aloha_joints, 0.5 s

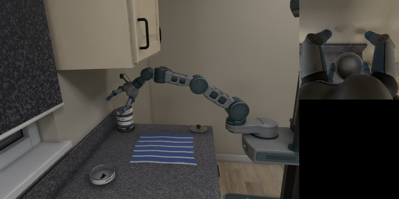R joints -10 1 47 36 11 48 132, 912 89 181, 76 -1 -65, -46 -72 -52, 137, tips 0 -75 160, 69 0 161, 0 81 159, -81 0 159. Torso joints 532. Base. Camera 415 1273 572, 23 -93 -29, -97 -23 -6
[-0.176, 0.017, 0.821, 0.625, 0.198, 0.834, 2.298, 0.85, 0.000, -0.075, 0.160, 0.069, 0.000, 0.161, 0.000, 0.081, 0.159, -0.081, 0.000, 0.159, 0.532, 0.000, 0.000, 0.000]

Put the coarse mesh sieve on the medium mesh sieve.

[-0.178, 0.019, 0.627, 1.054, 0.159, 0.487, 2.363, 0.76, 0.000, -0.075, 0.160, 0.070, 0.000, 0.161, 0.000, 0.070, 0.161, -0.071, 0.000, 0.161, 0.532, 0.000, 0.000, 0.000]
